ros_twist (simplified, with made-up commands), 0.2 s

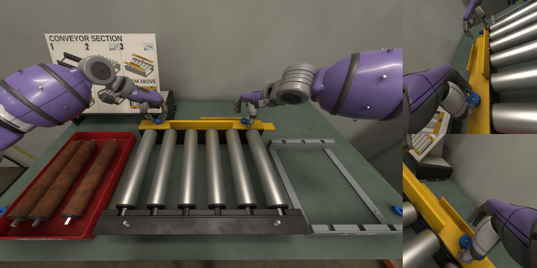R 584 -160 115, 8 3 -100, 93 35 8, 64, tips 15 7 124, 23 86 125, 6 86 126, -10 41 66. L 577 168 113, 1 0 -100, -48 88 -1, 15, tips 12 -32 123, 22 -65 125, 6 -58 123, -11 -43 56. Base. Head 0 47. Camera 185 0 449, 68 0 -73, 0 -100 0

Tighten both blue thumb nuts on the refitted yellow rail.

right_twist: {linear: {x: -0.015, y: -0.003, z: -0.004}, angular: {x: -0.04, y: 0.09, z: 0.53}}
right_gripper: {position: 0.045}
right_thumb: {thumb_x: 0.001, thumb_y: 0.060, thumb_z: 0.001}
right_index: {index_x: 0.000, index_y: -0.056, index_z: 0.000}
right_middle: {middle_x: 0.000, middle_y: -0.056, middle_z: 0.000}
right_ring: {ring_x: 0.000, ring_y: 0.000, ring_z: 0.000}
left_twist: {linear: {x: 0.000, y: 0.000, z: 0.000}, angular: {x: 0.00, y: 0.00, z: 0.00}}
left_gripper: {position: 0.000}
left_thumb: {thumb_x: 0.000, thumb_y: 0.000, thumb_z: 0.000}
left_index: {index_x: 0.000, index_y: 0.000, index_z: 0.000}
left_middle: {middle_x: 0.000, middle_y: 0.000, middle_z: 0.000}
left_ring: {ring_x: 0.000, ring_y: 0.000, ring_z: 0.000}
cmd_vel: {linear: {x: 0.000, y: 0.000}, angular: {z: 0.00}}
head: {pan: 0.00, tilt: 0.00}
